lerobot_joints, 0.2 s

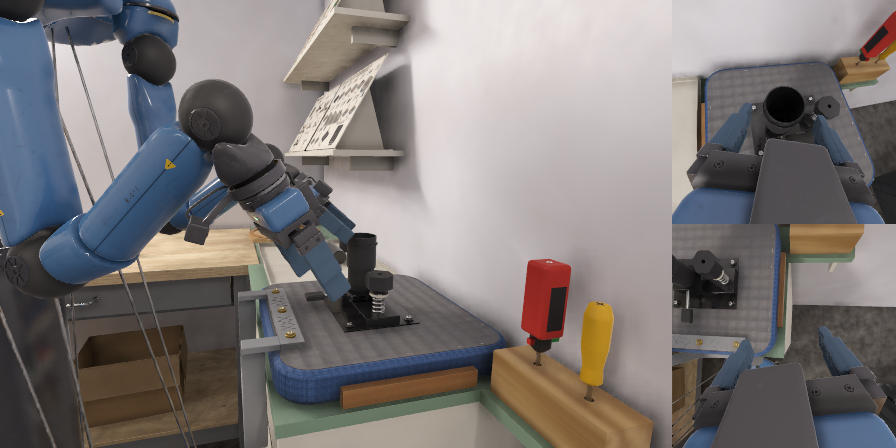R joints 19 2 129 22 -106 -33, 482 -265 220, 47 23 -85, 44 -90 0, 94. L joints -26 -1 122 -16 -74 18, 538 56 216, 76 -8 -64, -11 -99 0, 88. Torso joints 804. Base. Camera 491 -733 368, 3 98 -17, 100 -3 1
{"right_j1.pos": 18.7, "right_j2.pos": 2.1, "right_j3.pos": 129.3, "right_j4.pos": 22.5, "right_j5.pos": -106.3, "right_j6.pos": -33.5, "right_grip.pos": 100, "left_j1.pos": -26.2, "left_j2.pos": -1.1, "left_j3.pos": 122.5, "left_j4.pos": -15.9, "left_j5.pos": -73.6, "left_j6.pos": 17.7, "left_grip.pos": 94, "t1.pos": 804.3, "forward.pos": 0.0, "left.pos": 0.0, "turn_left.pos": 0.0}

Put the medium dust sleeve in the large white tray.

{"right_j1.pos": 18.6, "right_j2.pos": 2.2, "right_j3.pos": 129.2, "right_j4.pos": 22.5, "right_j5.pos": -106.3, "right_j6.pos": -33.5, "right_grip.pos": 100, "left_j1.pos": -24.9, "left_j2.pos": 0.5, "left_j3.pos": 117.9, "left_j4.pos": -15.2, "left_j5.pos": -70.4, "left_j6.pos": 17.5, "left_grip.pos": 94, "t1.pos": 804.3, "forward.pos": -0.1, "left.pos": 0.1, "turn_left.pos": 0.0}
